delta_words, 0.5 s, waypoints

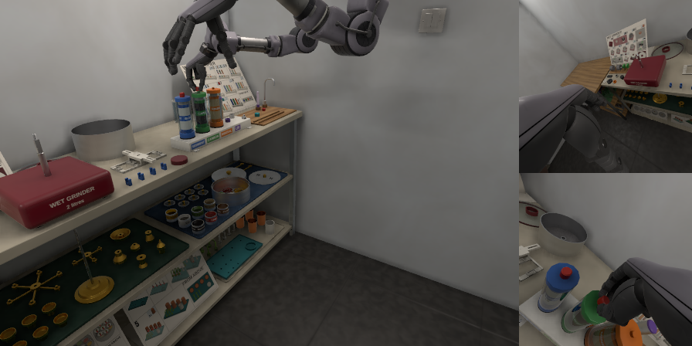R -247 215 1260, 0 100 1, -89 -1 46, 9, tips 14 35 124, 22 59 125, 5 60 125, -12 43 56, -28 40 52. L -113 68 652, 0 100 0, 94 0 35, 96, tips 15 12 123, 26 -105 124, 5 -106 125, -16 -106 122, -40 -102 103. Base. Camera 1252, -1 42 91, 100 3 0

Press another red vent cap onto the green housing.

R down 3 tipaway 0 close 9t505529487i499487495m500485494r500500500l500500500 L right 0 B500500500
